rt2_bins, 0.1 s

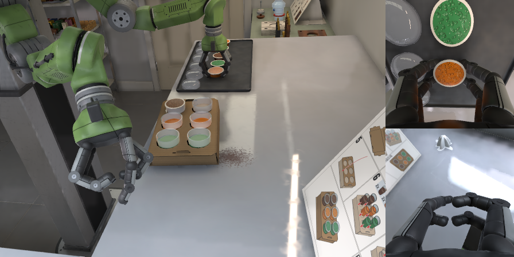R 411 -528 181, 35 -61 -71, -87 -50 0, 0, tips 0 0 147, 18 11 108, -18 11 108, -18 -11 108. L 461 270 21, 0 0 -100, 100 2 0, 38, tips 19 27 146, 18 -27 146, -18 -27 146, -18 27 146. Base. Camera 618 -856 545, -20 80 -56, 98 17 -9

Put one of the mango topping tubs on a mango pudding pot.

0 128 128 128 128 128 128 255 128 128 128 128 128 128 128 128 128 128 128 128 128 128 134 128 128 128 173 128 128 128 128 128 128 128 128 128 128 129 128 128 128 128
